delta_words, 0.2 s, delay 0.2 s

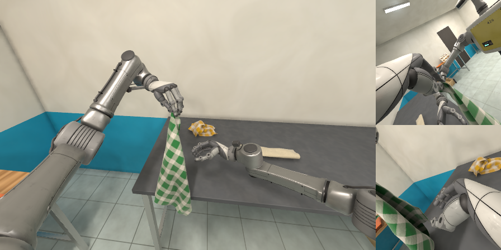R 37 461 518, -91 37 -17, -18 0 98, 30, tips 15 28 134, 25 74 136, 6 74 135, -11 74 131. L -49 242 505, 45 82 -36, -64 58 51, 0, tips 19 -52 133, 26 -61 137, 6 -56 136, -12 -52 131. Base. Head 6 30. Camera 1413, 0 50 86, 100 0 0

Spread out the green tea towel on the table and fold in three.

R left 39 down 14 near 3 tipaway 0 close 2t500501500i500499500m500499500r500500500 L right 0t500492497i497512496m500504498 B500500500
